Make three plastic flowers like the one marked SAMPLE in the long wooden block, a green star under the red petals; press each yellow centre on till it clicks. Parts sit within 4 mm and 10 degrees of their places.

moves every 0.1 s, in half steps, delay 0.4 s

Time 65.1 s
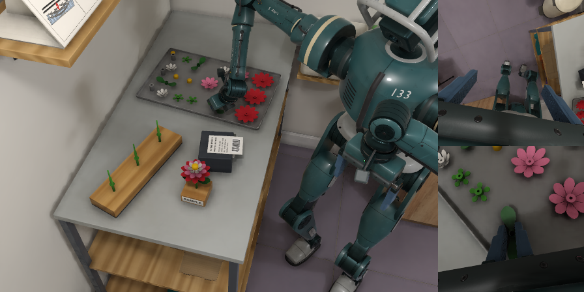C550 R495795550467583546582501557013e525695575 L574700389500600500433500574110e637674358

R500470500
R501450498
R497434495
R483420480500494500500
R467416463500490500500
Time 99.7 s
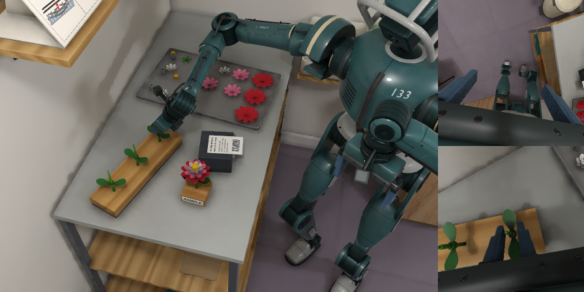C550 R446771502452583530554501584021e506709551 L574700389500600500433500574110e637674358

R482490595500496500500
R490502601500496500500
R498508602500494500500
R507514600500494500500
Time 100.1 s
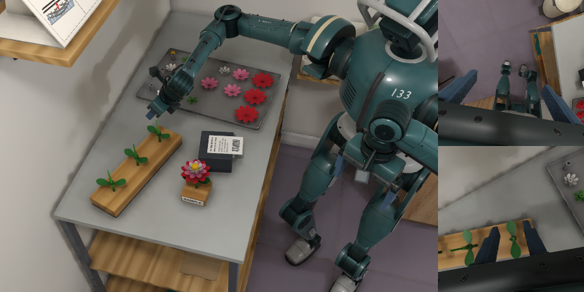C550 R445755506452583530554501584044e508704556 L574700388500600500433500574110e637674358

R518522599500494500500
R525528595500494500500e560474550
R533536590500494500500e560478543
R539544585500496500500e556478536
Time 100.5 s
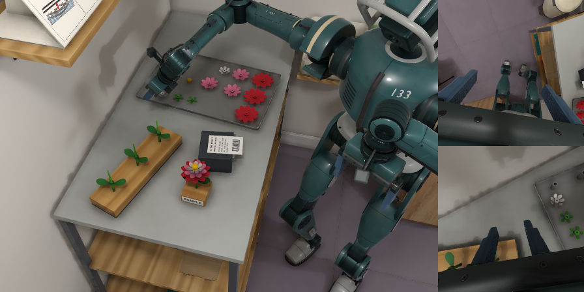C550 R442754527451583528551501586044e518699569 L574700389500600500433500574110e637674358

R544554576500496500500e548478527
R543564565500496500500e538484520
R537570549500496500500
R529572534500496500500
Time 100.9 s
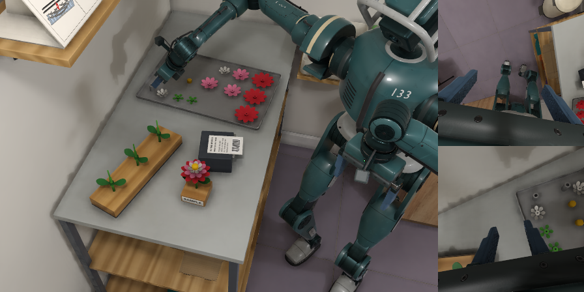C550 R447760548450582526547501588044e531693579 L574700389500600500433500574110e637673358

R521566521
R512552510
R505538504
R502524501
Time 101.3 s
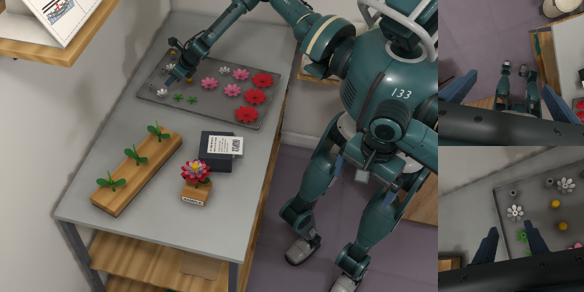C550 R455773562449582525544501590044e539690584 L574700389500600500433500574110e637673358

R499512502
hold
hold
R501500498
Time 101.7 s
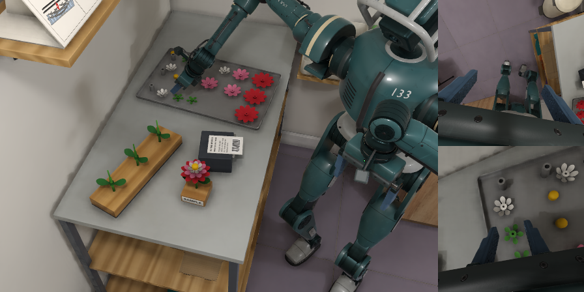C550 R458785565448582524543501590044e536691582 L574700389500600500433500574110e637673358

hold
R501508498501498498478
R499522498
R497532497500500500500
R498532499
R500524500
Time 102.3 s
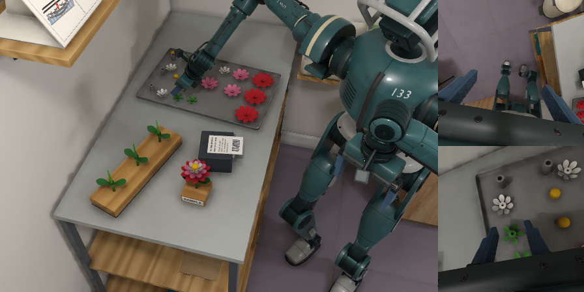C550 R458787565449582524543501590044e535692582 L574700389500600500433500574110e637673358

R500512500
R500506500
hold
hold
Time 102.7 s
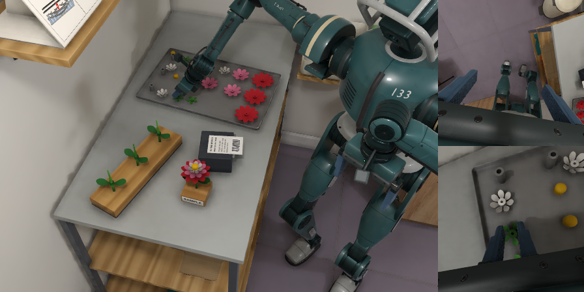C550 R458792564449583524543500590022e532694580 L574700389500600500433500574110e637673358

R500500500500500500478
hold
hold
hold
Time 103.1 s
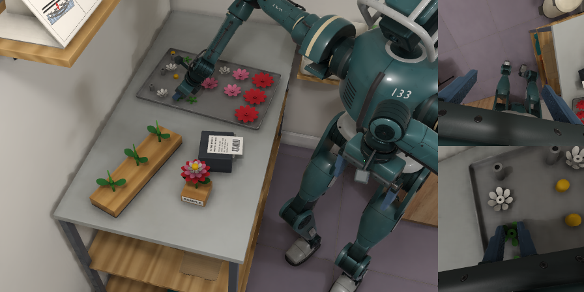C550 R458794564449583524543500590022e531694579 L574700389500600500433500574110e637673358

hold
hold
R500486500
R499472498
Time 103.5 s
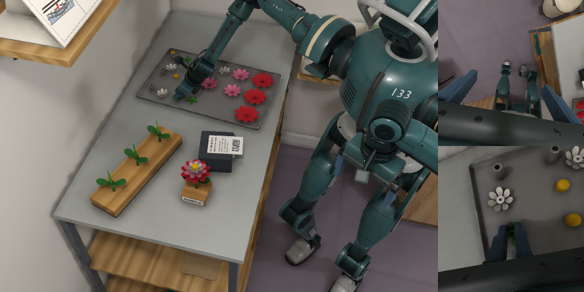C550 R458794564449583524543500590014e531694579 L574700389500600500433500574110e637673358

R496454493
R493442483500498500500e528490517
R484434462500494500500
R476432441500492500500
R470438426500490500500
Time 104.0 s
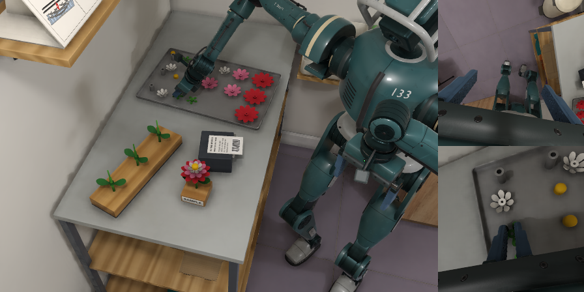C550 R458790564449583524543500590014e532693580 L574700389500600500433500574110e637673358

R467446417500488500500
R464456412500488500500
R463462409500486500500
R461466407500486500500
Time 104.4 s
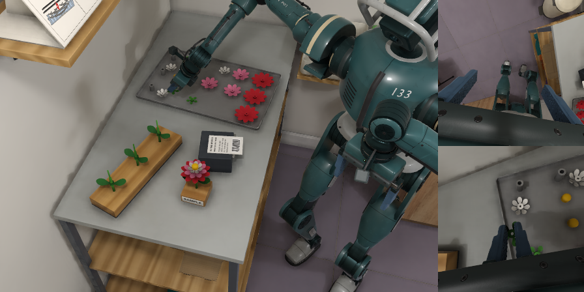C550 R454776555448582522539500592014e535692582 L574700389500600500433500574110e637673358

R462470405500486500500
R462474405500484500500
R462478405499484502500
R461478402499484502500
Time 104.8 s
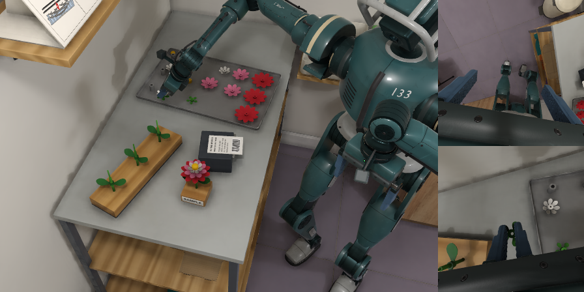C550 R447766536446583516530500596014e528695578 L574700389500600500433500574110e637673358

R463480403500484500500
R461484402500484500500
R461486402500484500500
R463486403499484502500e460508431
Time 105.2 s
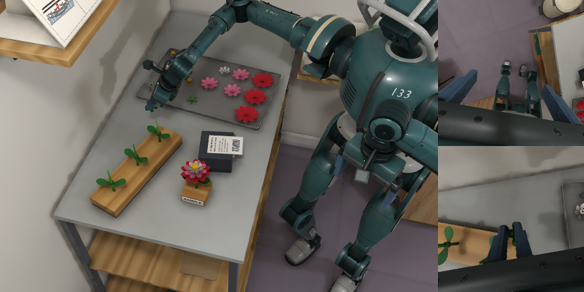C550 R439761515444583510519501598014e518699568 L574700389500600500433500574110e637673358

R463488403499486502500
R461490402499486502500
R461494402500486500500
R461496402500488500500
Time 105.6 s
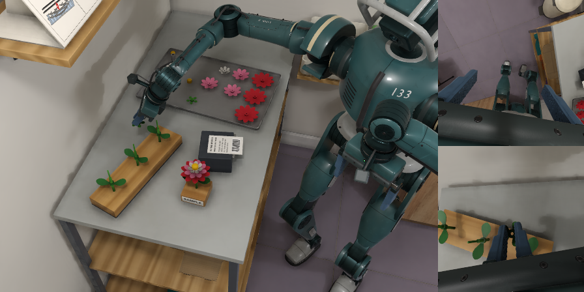C550 R430757494444583504507500600014e507704554 L574700389500600500433500574110e637673358

R463496403498490501500
R466498412499492502500
R470502426499494502500
R478506443
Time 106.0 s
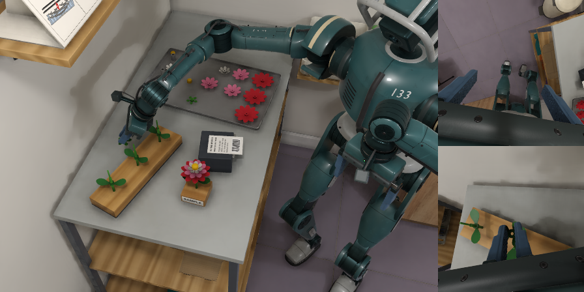C550 R422755473444583498497500600014e500706537 L574700389500600500433500574110e637674358

R483508459
R489508474
R494506486
hold
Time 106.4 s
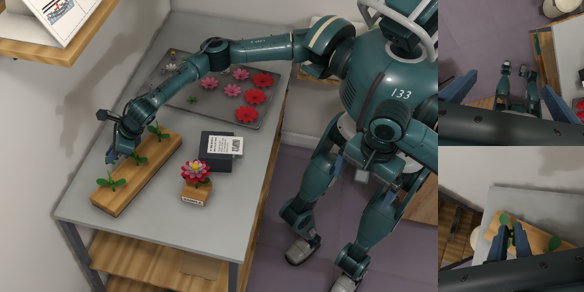C550 R416755455444583494491501600014e497707517 L574700389500600500433500574110e637674358

R498502499
hold
hold
hold
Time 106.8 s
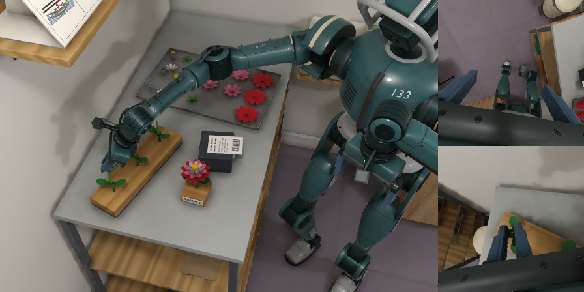C550 R414757450444583494491501600014e497708508 L574700389500600500433500574110e637674358

R500502500
R501504498
R501506498
R501508498
R500510500
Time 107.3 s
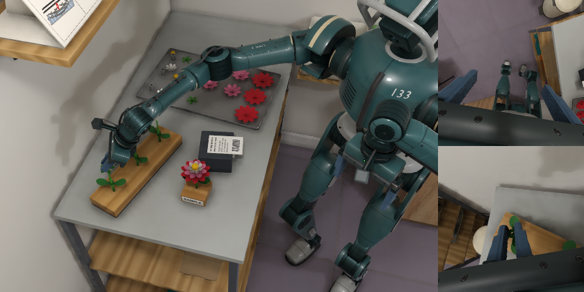C550 R414757450444582494491501600014e497708507 L574700389500600500433500574110e637674358

R500510500
R500510500
R500510500
R500512500
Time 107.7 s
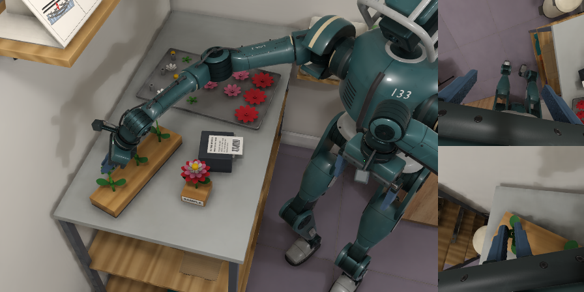C550 R414759450444582494491501600014e497709507 L574700389500600500433500574110e637674358

R500512500
R500510500
R500508500
R500510500
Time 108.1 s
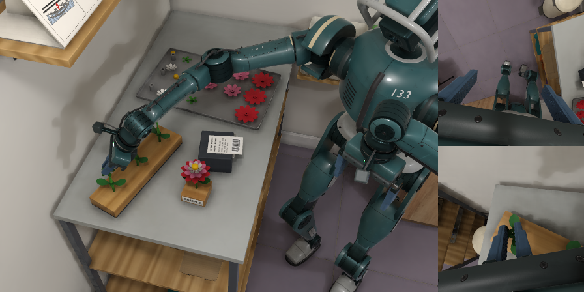C550 R414761450444583494491501600014e498710507 L574700389500600500433500574110e637674358

R500510500
R500510500
R500510500
R500512500
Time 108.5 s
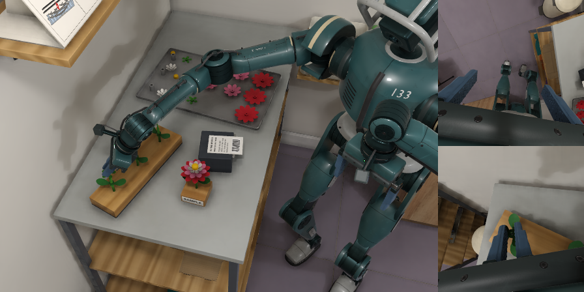C550 R414763450444582494491501600014e498711506 L574700389500600500433500574110e637674358

R500512500
R500510500
R500508500
R500510500
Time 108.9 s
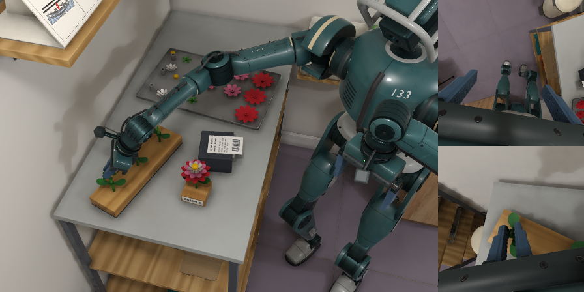C550 R414765450444583494491501600014e498712506 L574700389500600500433500574110e637674358

R500510500
hold
R500502500
hold
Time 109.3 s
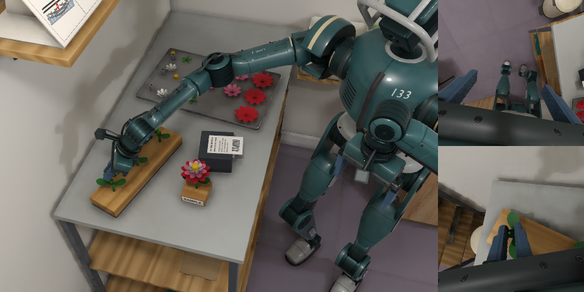C550 R414767450444583494491501600014e498713505 L574700389500600500433500574110e637674358

hold
hold
R500500500
R500498500500500500515
R500498500500500500509
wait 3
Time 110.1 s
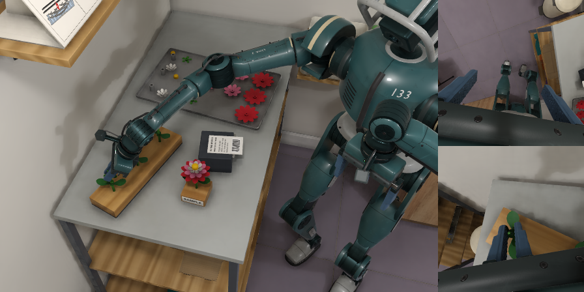C550 R414768450444583494491501600014e498713505 L574700389500600500433500574110e637674358

hold
hold
hold
R500498500
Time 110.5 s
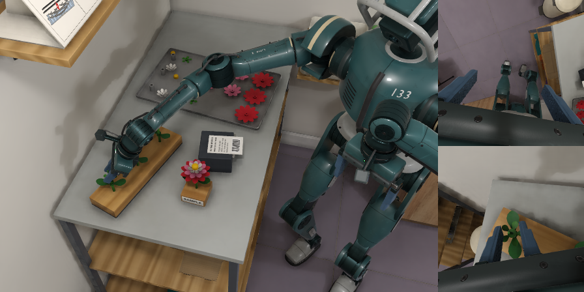C550 R414768450444583494491501600029e498713505 L574700389500600500433500574110e637674358

R500484500
R504468501e495480511
R529458502e492474539
R559458512500500500522
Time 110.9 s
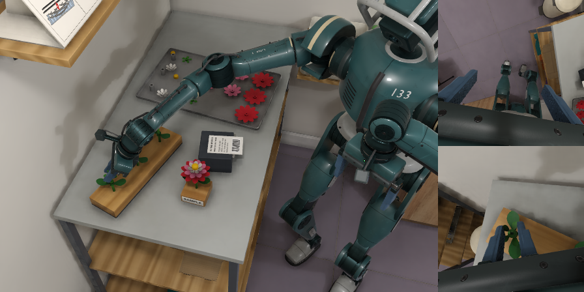C550 R414768450444583494491501600023e498713505 L574700389500600500433500574110e637674358

R580468533
R586482553501500498500
R586498568
R582506575
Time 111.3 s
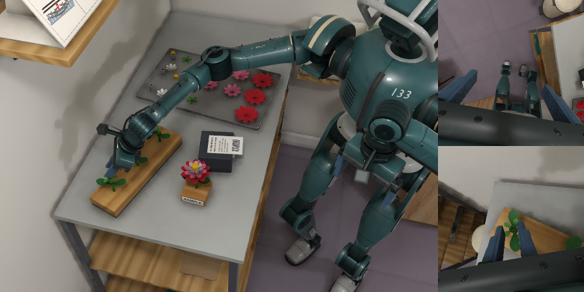C550 R418761450444582494491501600023e497710509 L574700388500600500433500574110e637673358

R576508582
R572510587
R567512589
R564512593501502498500
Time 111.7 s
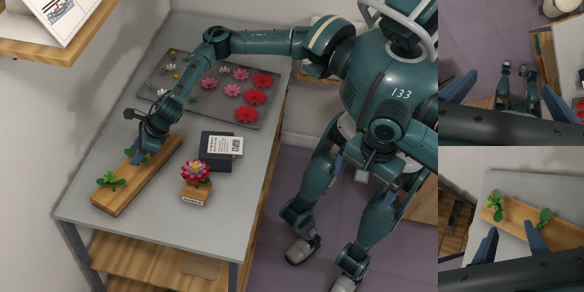C550 R435758462443582494491501600045e498707531 L574700389500600500433500574110e637673358

R559514595
R554514598
R549514599
R547516600
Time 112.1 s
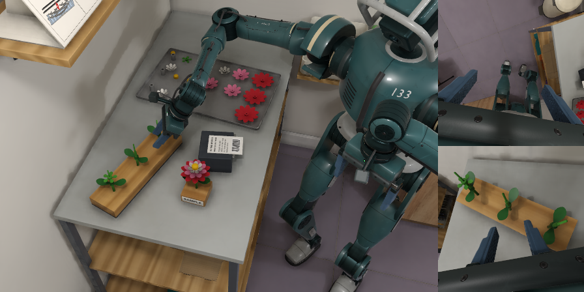C550 R450759480443582494491501600045e506705552 L574700389500600500433500574110e637673358

R542518603e578470568
R536518603e584468561
R531518604
R527522604
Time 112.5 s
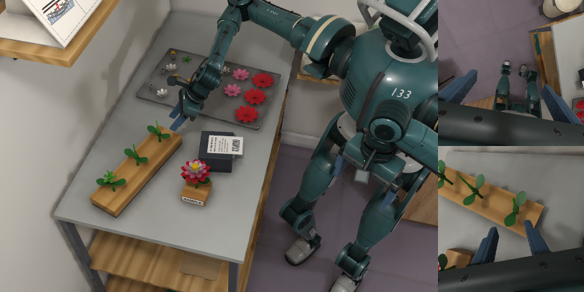C550 R461762501443582495492501600045e519699570 L574700389500600500433500574110e637673358

R520524604
R516528605e566472524
R510534605500502500500
R505540600
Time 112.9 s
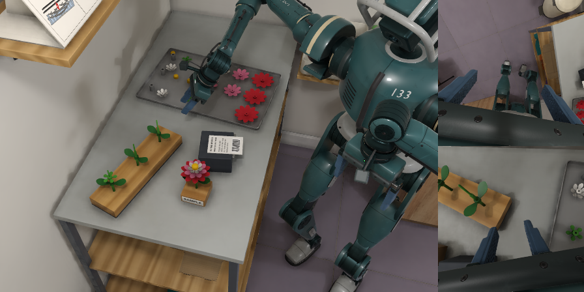C550 R469766523444582495492500600045e536692582 L574700389500600500433500574110e637674358

R500544588
R497546570
R497546545
R498540527
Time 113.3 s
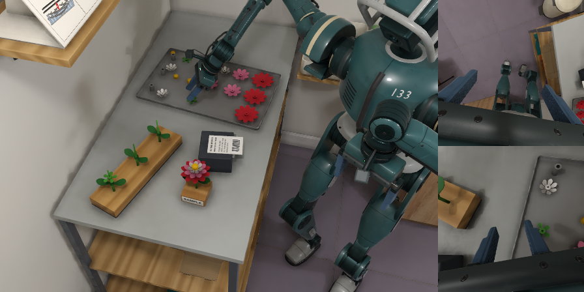C550 R471773546444582495492501600045e550685588 L574700389500600500433500574110e637674358

R498528512e497520503
R499518504e498516501
R500508500e496508499
Re500502500
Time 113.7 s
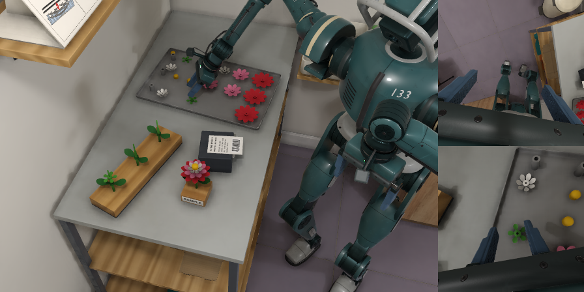C550 R471783559444583495492501600045e550685588 L574700389500600500433500574110e637674358

hold
hold
R500516500500500500478
R500530500
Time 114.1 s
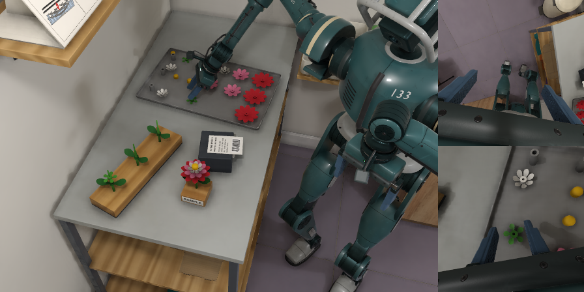C550 R471786559444582495492500600045e550688588 L574700389500600500433500574110e637674358

R500534500
R501528498
R500518500
R500510500
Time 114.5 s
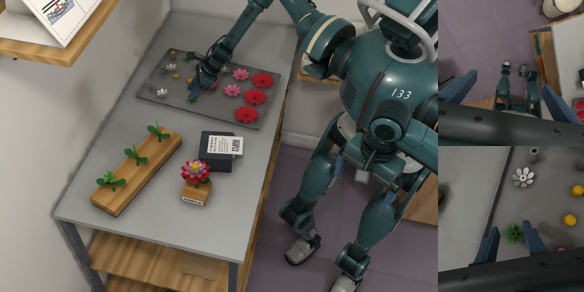C550 R471788560444583495492500600036e549689588 L574700389500600500433500574110e637674358

hold
hold
hold
R500500500500500500478
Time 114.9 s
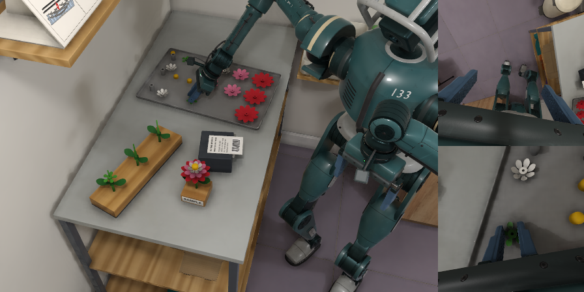C550 R471793560444582495492500600023e547693588 L574700389500600500433500574110e637674358

hold
hold
hold
hold
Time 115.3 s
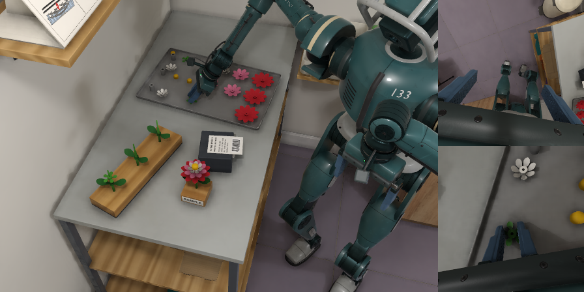C550 R471794560444582495492500600023e547694588 L574700389500600500433500574110e637674358

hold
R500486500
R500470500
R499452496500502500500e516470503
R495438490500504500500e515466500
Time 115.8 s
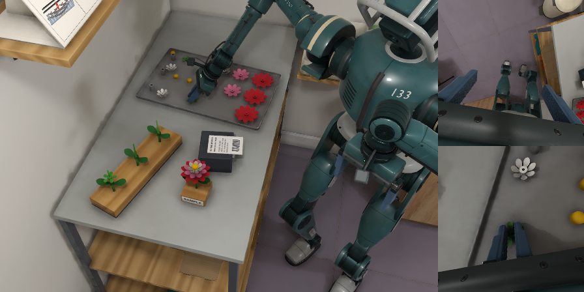C550 R471794560444582495492500600014e547694588 L574700389500600500433500574110e637674358

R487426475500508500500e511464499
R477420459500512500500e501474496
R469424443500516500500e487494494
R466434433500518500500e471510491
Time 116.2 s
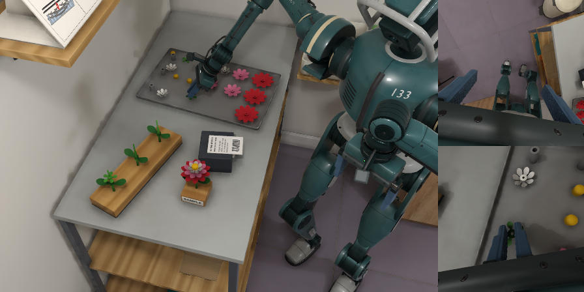C550 R471786559444582496493501600014e549690588 L574700389500600500433500574110e637674358

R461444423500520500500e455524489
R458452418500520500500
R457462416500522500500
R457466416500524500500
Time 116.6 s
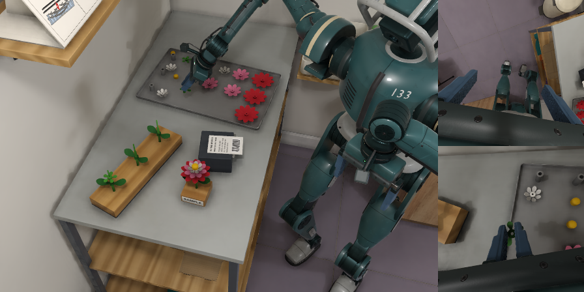C550 R465768547444583502505500600014e547685587 L574700389500600500433500574110e637674358

R457472414500524500500
R456476411502524501500
R455482409502522501500
R454486411501522502500
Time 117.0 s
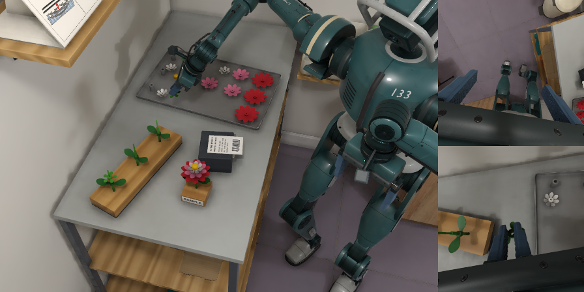C550 R457760532445583510519501598012e537690582 L574700389500600500433500574110e637674358

R454488411499522502500
R456490409499520502500e436526401
R456494409500518500500e444518395
R456498411502516501500
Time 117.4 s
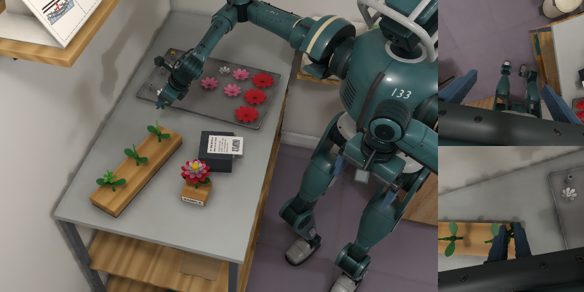C550 R448755513448583520536500593012e518699569 L574700389500600500433500574110e637674358

R459502416499512502500
R465506429499508502500
R473508446499504502500
R479510460
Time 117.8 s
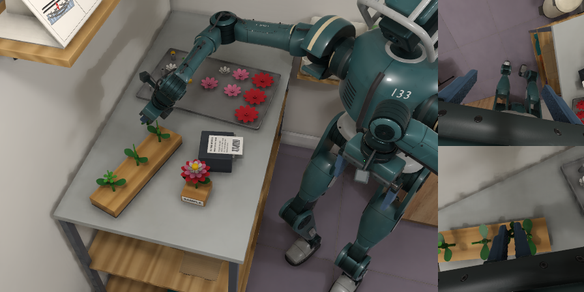C550 R437753491452583528551500586012e501706541 L574700389500600500433500574110e637673358

R487510475
R493510488
hold
hold
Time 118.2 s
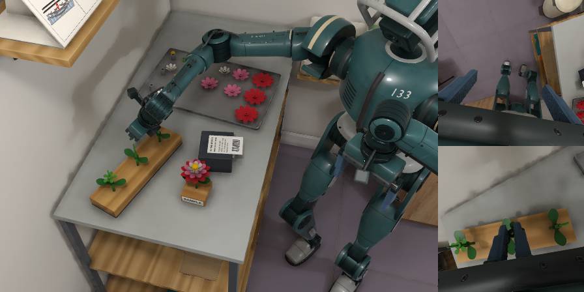C550 R432755479453583530554501584012e498708528 L574700389500600500433500574110e637674358

R500500500
hold
hold
R500502500
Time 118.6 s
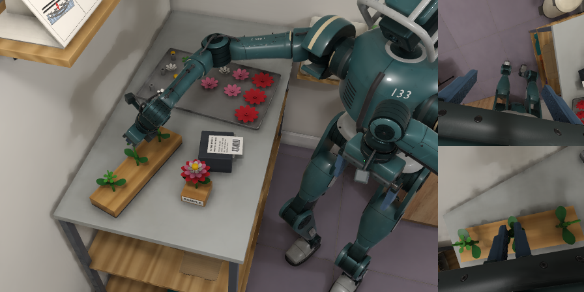C550 R430756477452583530554501584012e498709524 L574700389500600500433500574110e637674358

R499504498
R499506498
R500508500
R499510502
R500510500
R500512500
R500512500
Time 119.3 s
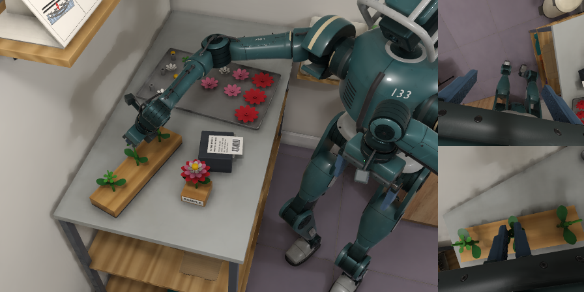C550 R430757476452583530554501584012e498709524 L574700389500600500433500574110e637674358

R500510500
R500510500
R500512500
R500500500
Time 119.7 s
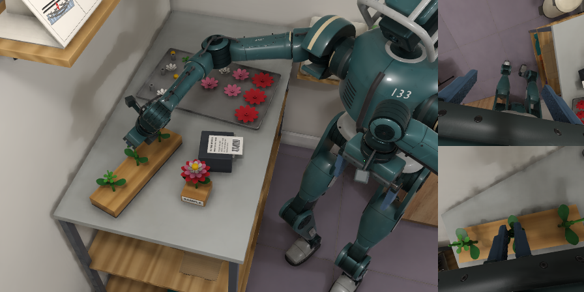C550 R430759477452583530554501584012e498710524 L574700389500600500433500574110e637674358

hold
hold
hold
hold
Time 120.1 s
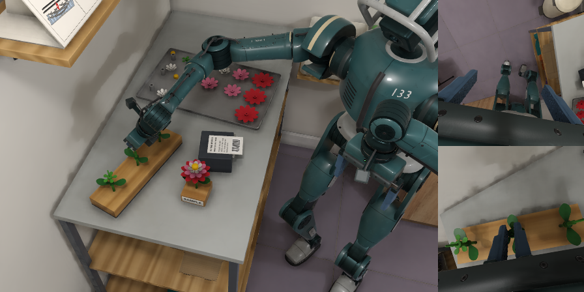C550 R430761476452582530554501584012e498711523 L574700389499600500433500574110e637674358

hold
hold
hold
hold
